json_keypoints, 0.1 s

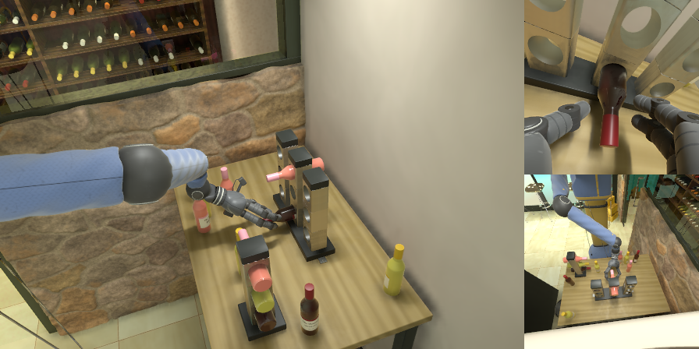R 943 110 78, 80 -20 -57, 0 -94 34, 60, tips 0 -42 177, 15 40 178, -15 40 178. Base. Camera 688 -831 1010, 20 77 -61, 95 -31 -8
{"arm": {"points": [847.5, 134.6, 146.2, 943.0, 147.5, 64.3, 942.9, 72.6, 91.1], "thumb": [0.0, -42.1, 176.7], "index": [15.2, 39.7, 177.9], "middle": [-15.2, 40.3, 178.3]}, "base": [0.0, 0.0, 0.000]}

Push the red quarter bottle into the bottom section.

{"arm": {"points": [813.6, 133.8, 146.0, 909.0, 146.4, 63.9, 908.7, 71.0, 91.1], "thumb": [0.0, -43.1, 176.7], "index": [15.2, 40.5, 177.7], "middle": [-15.2, 41.5, 178.3]}}
